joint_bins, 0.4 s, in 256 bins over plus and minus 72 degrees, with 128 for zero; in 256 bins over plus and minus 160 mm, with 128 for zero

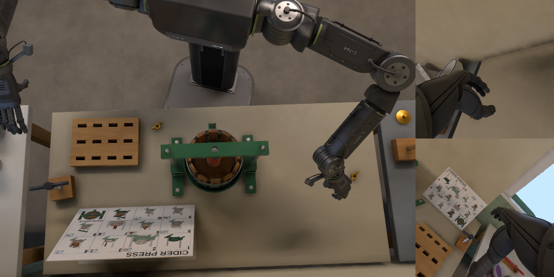R joints 146 99 -122 117 93 -71 1, 433 -398 1140, 10 4 -99, 94 34 10, 81, tips 13 -31 89, 18 110 90, 3 111 91, -10 111 88, -26 106 69. L joints 89 83 -124 104 37 -60 109, 417 519 848, 0 -1 -100, -48 -88 1, 27, tips 13 -19 104, 20 -59 105, 6 -59 105, -9 -34 56, -18 -33 50. Torso joints 749. Base. Camera 591 137 2048, -20 -5 -98, -23 97 0

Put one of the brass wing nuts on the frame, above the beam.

128 128 128 128 128 128 128 255 128 128 128 128 128 128 128 128 128 128 128 128 128 128 128 120 142 126 114 125 154 118 85 128 128 128 128 128 128 128 128 128 128 128 128 128 128 128 128 128 128 128
